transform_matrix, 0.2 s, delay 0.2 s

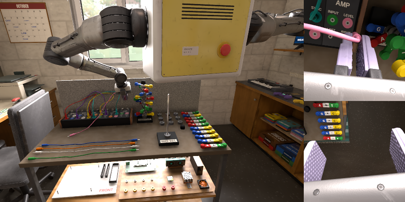R 366 -419 471, 0 0 -100, 0 -100 0, 94. L 484 199 182, 37 -15 -92, -13 -99 11, 10. Camera -514 268 528, 91 -23 -36, -25 -97 -1
right matrix: 1.000 0.001 0.000 0.366 0.001 -1.000 -0.001 -0.419 0.000 0.001 -1.000 0.471; gripper: 0.094
left matrix: 0.922 -0.126 0.366 0.484 -0.076 -0.986 -0.147 0.199 0.380 0.108 -0.919 0.182; gripper: 0.010

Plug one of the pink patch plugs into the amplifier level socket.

right matrix: 1.000 0.002 0.000 0.366 0.002 -1.000 -0.001 -0.420 0.000 0.001 -1.000 0.471
left matrix: 0.844 -0.257 0.470 0.486 -0.229 -0.966 -0.116 0.196 0.484 -0.010 -0.875 0.119; gripper: 0.000
